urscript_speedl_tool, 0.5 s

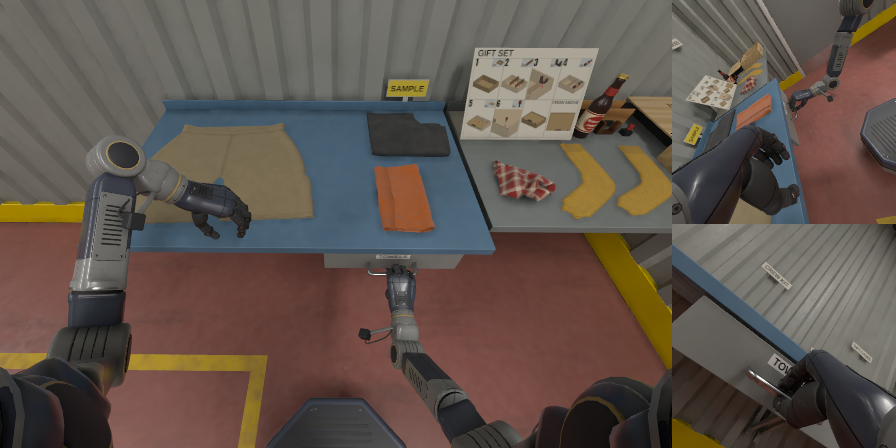R 161 776 407, 1 56 83, 0 -83 56, 0, tips 16 37 123, 20 49 124, 4 49 124, -12 52 121, -28 53 109. L -236 514 365, 0 100 0, -98 0 -18, 37, tips 15 -21 124, 21 -72 125, 4 -73 125, -12 -73 122, -27 -75 110. Base. Head 0 53. Camera 1507, 0 80 60, 100 0 0

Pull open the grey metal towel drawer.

speedl(in_tool([0.000, -0.013, -0.019, 0.00, 0.00, 0.00]), a=5) # right
rq_move(255) # right
set_thumb([0.000, 0.000, 0.000]) # right
set_index([0.000, 0.000, 0.000]) # right
set_middle([-0.001, 0.003, 0.001]) # right
set_ring([0.000, 0.000, 0.000]) # right
set_little([0.000, 0.000, 0.000]) # right
speedl(in_tool([0.000, 0.000, 0.000, 0.00, 0.00, 0.00]), a=5) # left
rq_move(159) # left
set_thumb([0.000, 0.000, 0.000]) # left
set_index([0.000, 0.000, 0.000]) # left
set_middle([0.000, 0.000, 0.000]) # left
set_ring([0.000, 0.000, 0.000]) # left
set_little([0.000, 0.000, 0.000]) # left
set_base([0.000, 0.000, 0.000])
set_head([0.00, 0.00])
